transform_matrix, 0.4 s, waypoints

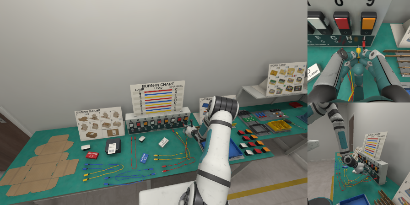R 635 -235 131, 78 1 -63, -50 -59 -63, 15, tips 0 -16 147, 16 -5 147, 6 5 143, 13 -17 93, -8 -4 143. Base. Camera 26 172 1010, 76 -12 -64, -16 -99 0
matrix: 0.378 -0.499 0.780 0.635 -0.804 -0.594 0.010 -0.235 0.458 -0.631 -0.626 0.131; gripper: 0.015; thumb: 0.000 -0.016 0.147; index: 0.016 -0.005 0.147; middle: 0.006 0.005 0.143; ring: 0.013 -0.017 0.093; little: -0.008 -0.004 0.143
base: 0.000 0.000 0.000

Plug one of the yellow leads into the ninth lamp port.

matrix: 0.377 -0.506 0.776 0.653 -0.807 -0.590 0.007 -0.242 0.454 -0.628 -0.631 0.147; gripper: 0.012; thumb: 0.000 -0.016 0.146; index: 0.016 -0.005 0.146; middle: -0.004 -0.004 0.134; little: 0.004 0.002 0.135
